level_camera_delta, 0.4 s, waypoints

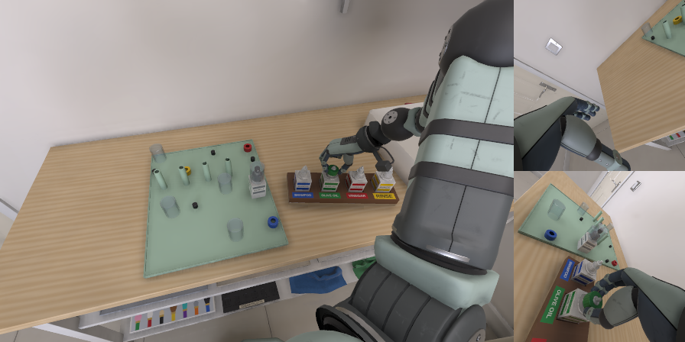R 211 493 442, 0 100 -1, -90 0 44, 21, tips 12 22 104, 20 55 105, 6 56 105, -8 34 51. L -494 395 83, 0 100 0, 54 0 -84, 81, tips 13 10 103, 18 -89 104, 3 -89 105, -11 -90 102. Base. Head -33 48. Camera 599, 0 75 66, 100 0 0

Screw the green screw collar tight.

R500501501500596498485t503519494i498489497m499490496r500500498 L500500500500500500500 B500500500
